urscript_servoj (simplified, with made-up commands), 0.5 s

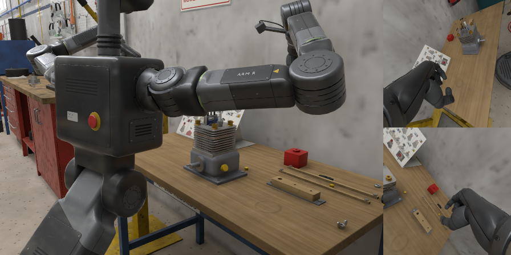R joints 131 82 -94 114 -87 84 -156, 409 -376 1115, 0 0 -100, 99 14 0, 11, tips 15 28 124, 15 65 126, 7 43 74, -10 40 66, -22 39 60. L joints 137 76 -108 96 125 -84 -36, 411 362 1114, 0 0 -100, -50 87 0, 12, tips 17 -28 106, 17 -67 108, 6 -43 74, -10 -40 66, -21 -39 59. Torso joints 251. Base. Camera -550 -741 1233, 76 61 -24, 62 -78 -1
right: servoj([2.2912, 1.4380, -1.6358, 1.9830, -1.5199, 1.4728, -2.7178])
right: rq_move(226)
right: set_thumb([0.015, 0.028, 0.124])
right: set_index([0.015, 0.065, 0.126])
right: set_middle([0.007, 0.043, 0.074])
right: set_ring([-0.010, 0.040, 0.066])
right: set_little([-0.022, 0.039, 0.060])
left: servoj([2.3990, 1.3336, -1.8824, 1.6729, 2.1848, -1.4583, -0.6322])
left: rq_move(223)
left: set_thumb([0.017, -0.028, 0.106])
left: set_index([0.017, -0.067, 0.108])
left: set_middle([0.006, -0.043, 0.074])
left: set_ring([-0.010, -0.040, 0.066])
left: set_little([-0.021, -0.039, 0.059])
set_torso([0.251])
set_base([0.000, 0.000, 0.0000])

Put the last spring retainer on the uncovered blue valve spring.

right: servoj([2.2908, 1.4371, -1.6360, 1.9827, -1.5204, 1.4726, -2.7170])
right: set_index([0.014, 0.065, 0.126])
right: set_little([-0.021, 0.039, 0.059])
left: servoj([2.3984, 1.3328, -1.8828, 1.6718, 2.1848, -1.4579, -0.6335])
left: rq_move(222)
left: set_index([0.017, -0.066, 0.108])
left: set_middle([0.006, -0.043, 0.073])
left: set_ring([-0.010, -0.041, 0.065])
left: set_little([-0.021, -0.040, 0.059])
set_base([-0.005, -0.029, 0.2087])
